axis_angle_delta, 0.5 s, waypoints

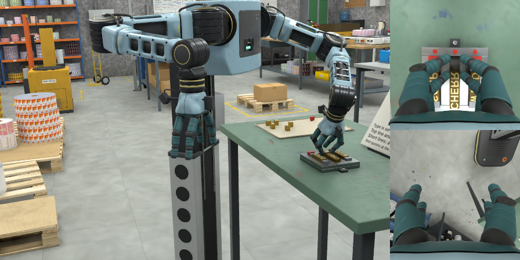R 151 -482 1070, 0 0 -100, 0 100 0, 112, tips 19 -66 131, 19 66 131, -19 66 131, -19 -66 131. L 338 124 907, -28 31 -91, 73 68 1, 14, tips 19 15 131, 19 -15 131, -19 -16 131, -19 16 131. Base. Camera 627 -1361 1369, -46 85 -25, 88 46 -4

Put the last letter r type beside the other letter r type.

right position: 0.0 0.0 0.0; rotation: -0.76 -0.65 0.00 0.1; thumb: 0.0 0.0 0.0; index: 0.0 0.0 0.0; middle: 0.0 0.0 0.0; ring: 0.0 0.0 0.0
left position: 0.0 0.0 0.0; rotation: -0.92 -0.32 0.25 0.1; gripper: 2.7; thumb: 0.0 0.7 0.0; index: 0.0 -0.8 0.0; middle: 0.0 0.4 -0.3; ring: 0.0 -0.5 -0.3
base: 0.0 0.0 0.0
